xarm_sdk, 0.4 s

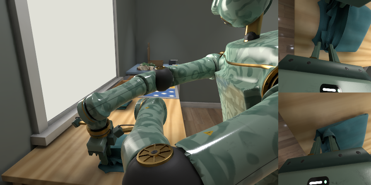R 576 65 42, 0 -29 -96, -2 -96 29, 26. L 454 66 42, 18 -29 -94, -1 -95 30, 26. Base. Camera 381 571 419, 15 -95 -27, -99 -15 -1
right.set_servo_cartesian([575.6, 64.9, 42.0, 163.0, -0.2, -1.1])
right.set_gripper_position(203)
left.set_servo_cartesian([453.9, 66.1, 42.5, 162.4, -9.9, 2.3])
left.set_gripper_position(203)
base.move(0.0, 0.0, 0.0)

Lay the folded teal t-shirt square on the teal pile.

right.set_servo_cartesian([576.2, 72.8, 53.8, 168.4, -0.3, -1.0])
right.set_gripper_position(234)
left.set_servo_cartesian([453.9, 75.1, 54.7, 167.9, -10.4, 1.8])
left.set_gripper_position(234)
base.move(0.0, 0.1, 0.0)
